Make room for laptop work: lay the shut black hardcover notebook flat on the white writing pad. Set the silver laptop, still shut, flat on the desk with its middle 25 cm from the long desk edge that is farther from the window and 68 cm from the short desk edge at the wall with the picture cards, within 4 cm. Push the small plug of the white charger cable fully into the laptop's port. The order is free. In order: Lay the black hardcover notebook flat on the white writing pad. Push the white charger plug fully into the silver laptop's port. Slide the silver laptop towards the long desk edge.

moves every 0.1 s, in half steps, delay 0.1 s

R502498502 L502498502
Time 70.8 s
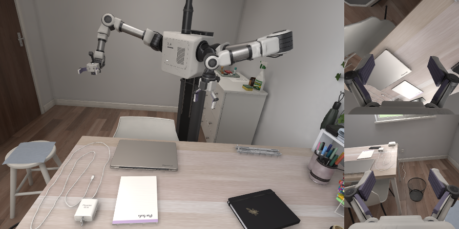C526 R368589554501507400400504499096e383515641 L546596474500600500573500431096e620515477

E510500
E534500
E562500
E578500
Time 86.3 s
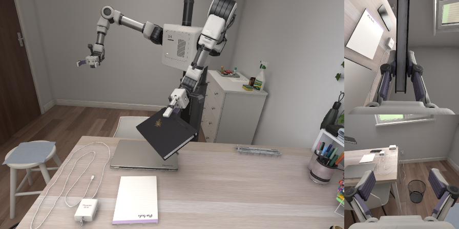C526 R368577554501507400400504499096e383503641 L499586414458541419461411476017e547489464

L445436418500528492500
L446436420500528492500
L456446433500522492500
L469456448499516494500
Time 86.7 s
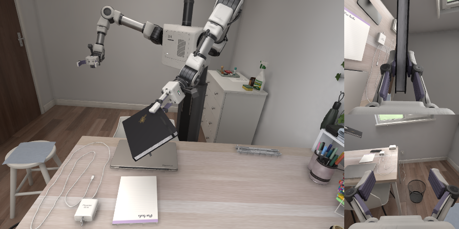C526 R368577554501507400400504499096e383503641 L487575398445546430451415482017e551485466

L486474472
L496486489
hold
hold
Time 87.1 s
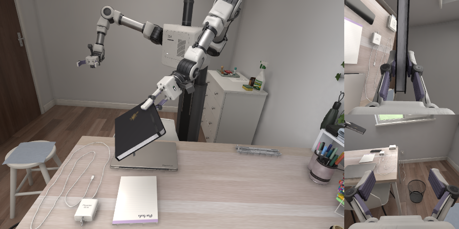C526 R368577554501507400400504499096e383503641 L483569391442549435447417485017e550484467

L502496500
R502500502 L502498500
R502506502e498510489 L502504500e494514499
R502516502e500520492 L502514502e494524499
R502528502e500532492 L502526502e494536499
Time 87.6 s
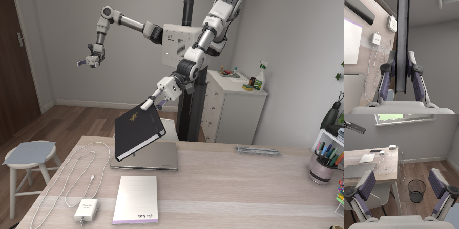C526 R368578554501507400400504499096e383504641 L483570391442548435447417485017e550485466

R502536502e500540492 L502534502e494544499
R502546502e499546487 L502544502e495550497
R502554502e496552481 L503552503e491558496
R503552503e496552481 L503552503e491556496
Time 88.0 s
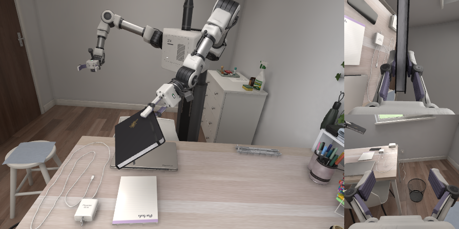C526 R368585554501507400400504499096e383511641 L483578391442548435447417485017e550492466

R503546503e497548485 L502544502498500502500e493552496
R502538502e500542492 L502536502e494546499
R502540502e500544492 L503536503e494548499
R502542502e500546490 L503540503e494550499
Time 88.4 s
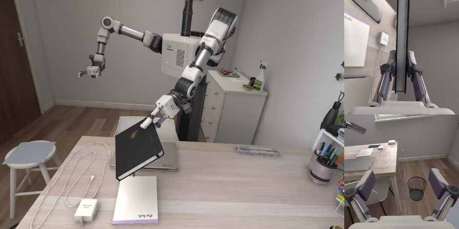C526 R368596554501507400400504499096e383521640 L483588391442548434447416485017e549502466

R502544502e498546489 L502544502e492552498
R502542500e500544490 L502542502e494550499
R502542500e500546490 L502540502496500501500e494550499
R502540502e499546494 L503538503e496548499
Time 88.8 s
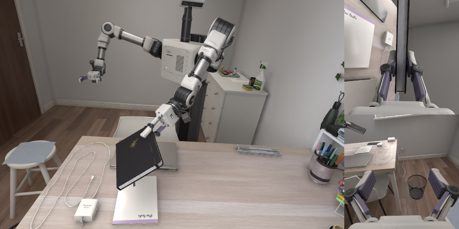C526 R368605554501507400400504499096e383530640 L483597391442548434447416485017e549511466

R502542502e500546492 L502540502498500502500e494550499
R502544502e498548491 L502542502e494550499
R502546502e498548489 L502544502e494550499
R502542502e499546494 L502540502e496548499
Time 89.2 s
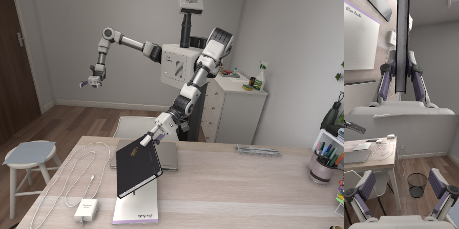C526 R368614554501507400400504499096e383539640 L483606391442548434447416486017e549520466

R502544502e500546492 L502540502e494548499
R503542503e500546492 L503540503e496548499
R502542502e500546492 L503540503e496548499
R502542502e500546492 L502540500e494548499
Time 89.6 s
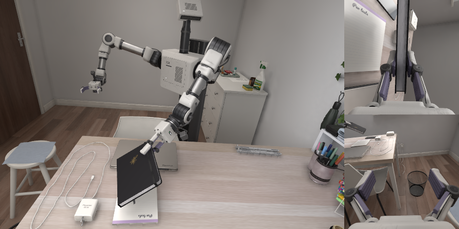C526 R368623554501507400400504499096e383548640 L483615391442548434447416486017e549529466

R502542502e500546492 L502540500e494548499
R502542502e500544492 L502540502e494548499
R502540502e500544492 L502538502e496546499
R502536502e501542496 L502534502e496544501
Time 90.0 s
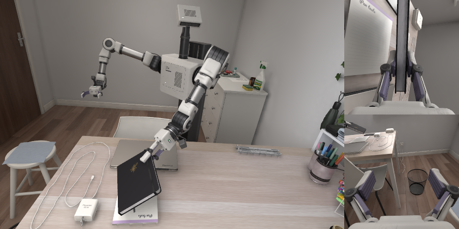C526 R368632554501507400400504499096e383557640 L483624391442548434447416486017e549538466

R502526500e503536503 L502524502e499538504
R502514500e502524500 L502514502e498526502
R502504502
hold
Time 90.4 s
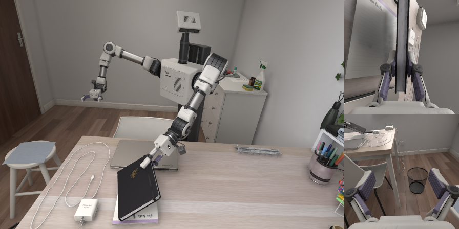C526 R368638554501507400400504499096e384564641 L483630391442548434447416486017e550545467

hold
hold
hold
L502498502
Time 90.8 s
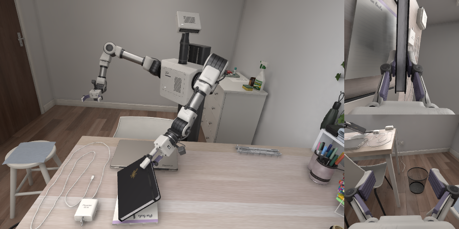C526 R368638554501507400400504499096e383564641 L483630391442548434447416486017e550545466

L500508502
L496520499
L494528499
L494530499502500500512
